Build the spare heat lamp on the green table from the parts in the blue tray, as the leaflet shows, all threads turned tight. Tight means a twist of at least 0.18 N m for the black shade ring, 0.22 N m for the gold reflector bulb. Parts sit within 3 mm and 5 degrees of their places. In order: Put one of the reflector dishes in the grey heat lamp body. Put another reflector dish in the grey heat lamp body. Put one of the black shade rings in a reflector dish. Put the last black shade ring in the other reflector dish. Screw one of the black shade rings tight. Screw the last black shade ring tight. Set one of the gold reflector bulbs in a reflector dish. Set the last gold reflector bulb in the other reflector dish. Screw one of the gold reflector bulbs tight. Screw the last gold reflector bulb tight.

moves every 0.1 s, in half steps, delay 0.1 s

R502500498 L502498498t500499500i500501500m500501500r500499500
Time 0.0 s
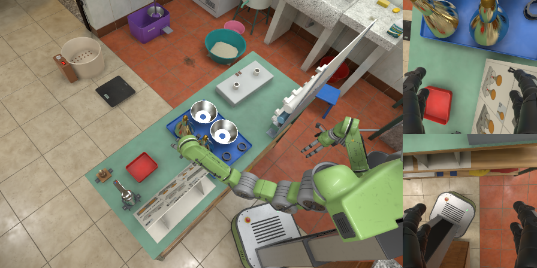C562 R681794395480598506570510570126t518426647i518574647m482574647r482426647e718759323 L509789375497595531579522442126t518574647i518426647m482426647r482574647e576759326

R506500502502506496500t500506500i500494500m500494500r500506500 L500500498498502508500t500494500i500506500m500506500r500494500
R512502506506514488500t500512500i500489500m500489500r500511500 L496506498494504518500t500488500i500512500m500512500r500488500
R522502512515526476500t500511500i500489500m500489500r500511500 L488510498485506536500t500489500i500512500m500512500r500488500
R530498523525540467500t500509499i500490499m500490499r500510499 L480508496481508556500t500491500i500511500m500511500r500489500
R535482535541552463500t500506500i500489500m500489500r500511500 L478492496476510575500t500494500i500511500m500511500r500489500
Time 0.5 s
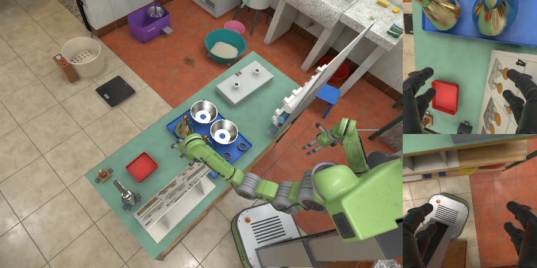C562 R684795398494599515580496560108t518438647i518562647m482562647r482438647e719760323 L506791375480595524572531438107t518562647i518439647m482439647r482561647e579762326

R537462545559558461500t500505500i500489500m500489500r500511500 L476468493474514591500t500495500i500511500m500511500r500489500
R533440549573554466500t500505500i500488500m500488500r500512500 L480438492476516599500t500495500i500511500m500511500r500489500
R525416553585546472500t500507500i500489500m500489500r500511500 L488410488478518602500t500493500i500511500m500511500r500489500
R515396548588534480500t500508500i500489500m500489500r500511500 L500388482478518600500t500492500i500511500m500511500r500489500
R505382542588522486500t500508500i500488500m500488500r500512500 L509376476476516595500t500491500i500512500m500512500r500488500
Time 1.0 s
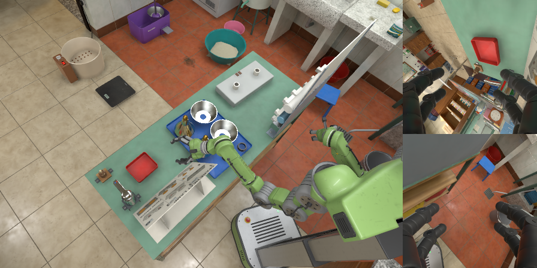C562 R693779412538570561588452500082t518448647i518545647m482545647r482455647e723763325 L499775372417554515522557421081t518552647i518455647m482455647r482545647e602775320

R497374532586510490500t500508500i500488500m500488500r500512500 L515372470470514591500t500491500i500512500m500512500r500488500
R489370524582500490500t500509500i500488500m500488500r500512500 L521374464462512589500t500491500i500512500m500512500r500488500
R480370512578490490500t500509500i500488500m500488500r500512500 L525384463452510585500t500492500i500512500m500512500r500488500
R472372501574484490500t500511500i500488500m500488500r500512500 L523396462442506583500t500489500i500512500m500512500r500489500
R462374491570478486500t500512500i500494500m500494500r500506500 L517416468430502576500t500488500i500506500m500506500r500494500
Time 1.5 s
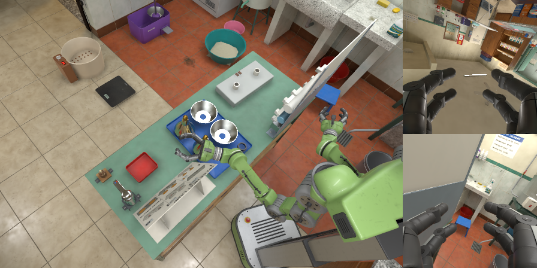C562 R690744419542508590585461464050t518462647i518528647m482528647r482472647e725767327 L503742364403485521476523406050t518538647i518473647m482473647r482527647e617780307

R454378483564474481500t500512500i500495500m500495500r500505500 L511442476420498570500t500488500i500504500m500504500r500495500
R443384473561470477500t500509500i500499500m500499500r500501500 L500466486415496564500t500498499i500504499m500504499r500496499
R433394465557466473500t500507498i500487496m500487496r500513496 L492488496411494556500t500492497i500515495m500515495r500485495
R421408458553462467500t500502500i500499500m500499500r500501500 L486504508407494550500t500496500i500501500m500501500r500499500
R411422452547458463500t500504499i500495499m500495499r500505499 L484518520405496546500i500497501m500497501r500503501
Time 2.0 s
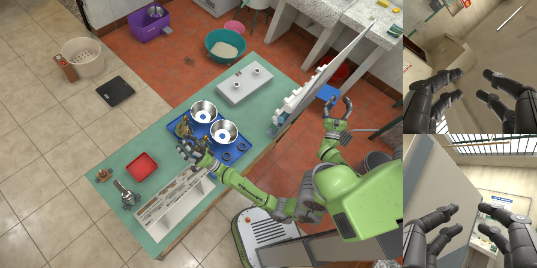C562 R674712413515453587587465466024t518477646i518517645m482517645r482483645e729768326 L504731362421458544488440421023t518524645i518485645m482485645r482515645e621781305

R401446450539456455500t500511497i500489496m500489496r500511496 L485532530403500542500t500500501i500494502m500494502r500506502
R393470450533454449500t500501501i500504501m500504501r500496501 L489540538401504538500t500498500i500497501m500497501r500504501
R389500452523454443500i500507502m500507502 L493548542401510536500
R391528458513454438500t500495502 L499550544401514534500t500499500i500499500m500499500r500501500
R399554466501456436500r500496501 L507548542399516532500
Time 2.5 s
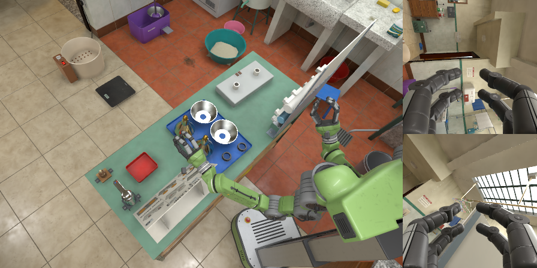C562 R645702400458437565576436486023t518480647i518519646m482519646r482481646e733768322 L501742372435485575519402497026t518521646i518480647m482479647r482521647e612779307

R407576474489460436500 L513544538399518532500e446490517
R428580482485468444500e506466488 L517532526413518528500e454488519
R454570489483476458500 L516518512434514521500
R470568499479484464500 L516510506446510515500
R474560497479488468500 L514506504452510515500
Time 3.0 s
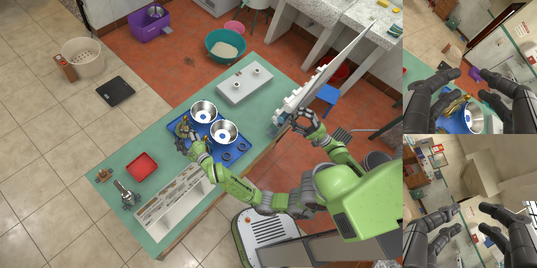C562 R624722394419472552539409512026t518479647i518521647m482521647r482479647e735761318 L504752379444530577545433559026t518521646i518479647m482479647r482521647e601775311

R474568497473488463500 L518498500442512519500
R474592499457488455500 L526490491421514524500
R478600504441494453500e463496527 L528480481415512526500
R484590506433504455500e445518545 L525474475425508524500
R490566506431514460500e431516554 L519474476444504517500
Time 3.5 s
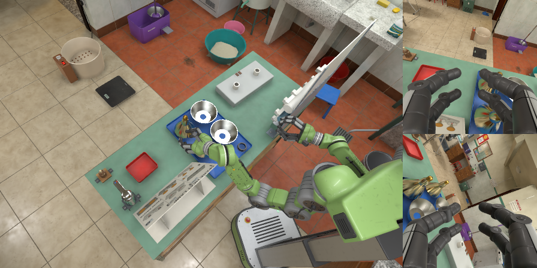C562 R617745394413521545504413549027t518479647i518521647m482521647r482479647e730757321 L509751376441561553561490579026t518521646i518479647m482479647r482521647e594770318

R490538504433524469500e427496556 L512478482464502511500e492484516
R492514500439530477500 L508488488482502506500
R494498498448532483500e433480545
R498490496462528487500e443488537
R500488496476520491500e459492525
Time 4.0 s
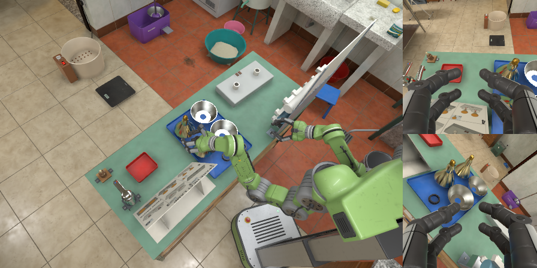C562 R614753395432562540505450587027t518479647i518521647m482521647r482479647e713756334 L511748373437567539562513577026t518521646i518479647m482479647r482521647e592766323

R502490498488512496500e478492514
hold
R504498498498500500500
hold
R502498498500500500500
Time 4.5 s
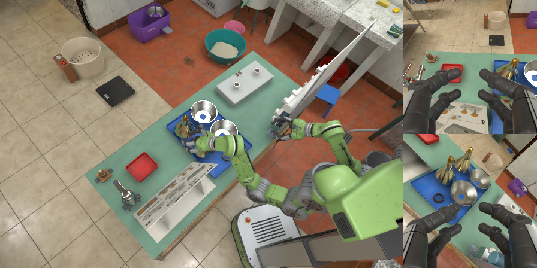C562 R614752395437567539510458590027t518479647i518521647m482521647r482479647e707755337 L511748373437567540562513577026t518521646i518479647m482479647r482521647e592766323

hold
hold
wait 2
R506498498 L506496498
hold
R506498498
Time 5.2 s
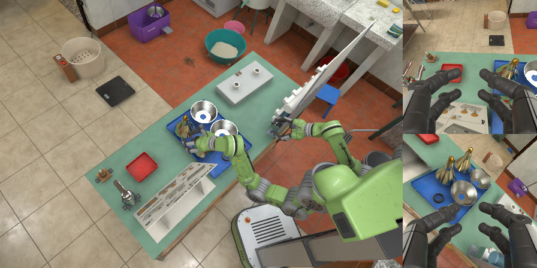C562 R614752395437567539510457590027t518479647i518521647m482521647r482479647e707754337 L511748373437567540562513577026t518521646i518479647m482479647r482521647e592766323

hold
hold
hold
B499503501
B498508503
B497513505
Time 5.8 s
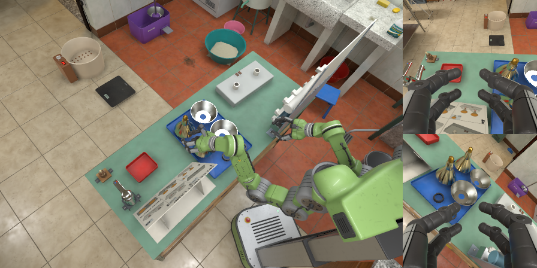C562 R615752395437567539510457590027t518479647i518521647m482521647r482479647e707754337 L511748373437567539562513577026t518521646i518479647m482479647r482521647e591766322

B496519507
B494525508
B492530510
B491534512
B490539514
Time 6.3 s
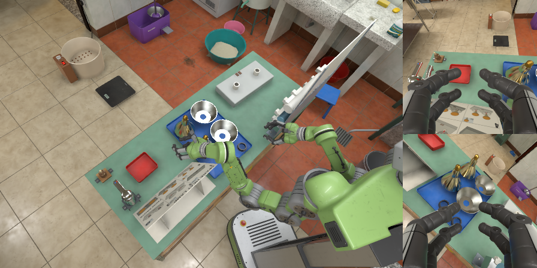C562 R603752388436567537508458590027t518479647i518521647m482521647r482479647e697754332 L500748363436567538560513579026t518521646i518479647m482479647r482521647e581766315

B489543515
B488547517
B487551518
B487554519
B486557520
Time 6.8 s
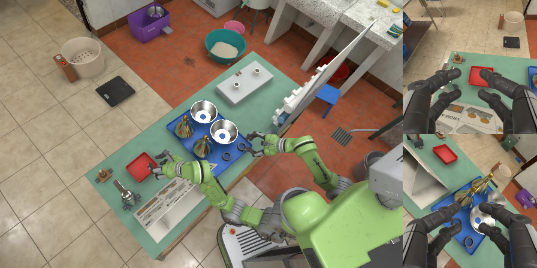C562 R577752371434567533503458590027t518479647i518521647m482521647r482479647e674754321 L476747340434567534555513582026t518521646i518479647m482479647r482521647e560766297

B485559522
B484561522
B484562522
B484563522
B483564523
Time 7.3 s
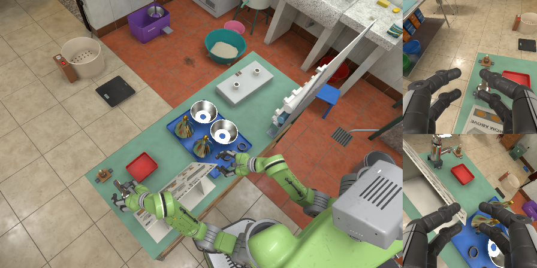C562 R543752346431567528496457590027t518479647i518521647m482521647r482479647e645754304 L445748307431567529549513586026t518521646i518479647m482479647r482521647e532766271

B483563523
B484563522
B485562522
B485560521
B485557520
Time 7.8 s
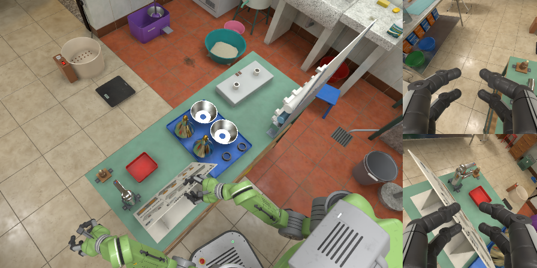C562 R510752316429567522488457590027t518479647i518521647m482521647r482479647e615754283 L415748269429567523541513590026t518521646i518479647m482479647r482521647e506766241

B486555519
B486552519
B487548518
B489545516
B490541514
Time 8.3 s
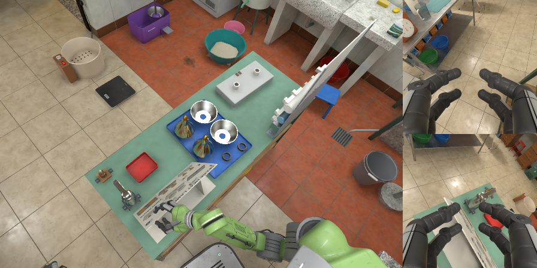C562 R484752289428567517482457589027t518479647i518521647m482521647r482479647e591755264 L393748236428567518535513593026t518521646i518479647m482479647r482521647e485766214

B491536513
B492531511
B494526509
B495521507
B496515506
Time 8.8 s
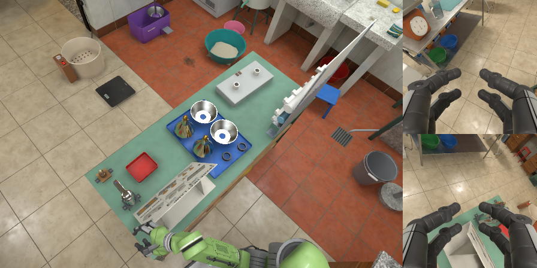C562 R469752271427567514478457588027t518479647i518521647m482521647r482479647e576755250 L380748213427567515531513594026t518521646i518479647m482479647r482521647e473766196

B498510504
hold
hold
hold
hold
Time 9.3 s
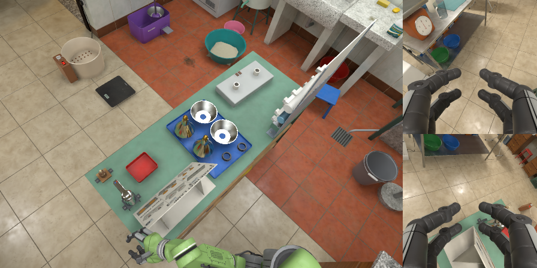C562 R465752266427567513477457587027t518479647i518521647m482521647r482479647e573755247 L377748208427567514529513595026t518521646i518479647m482479647r482521647e470766191

hold
hold
hold
hold
hold
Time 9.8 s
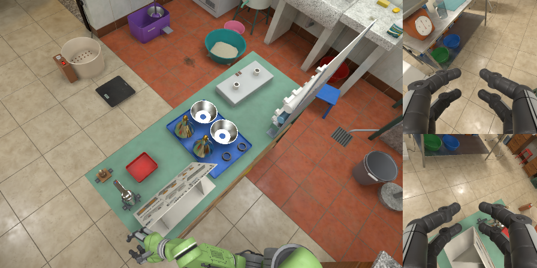C562 R465752266427567513477457587027t518479647i518521647m482521647r482479647e573754247 L377748208427567514529513595026t518521646i518479647m482479647r482521647e470766191

hold
hold
B500503497
B500507493
B500511489
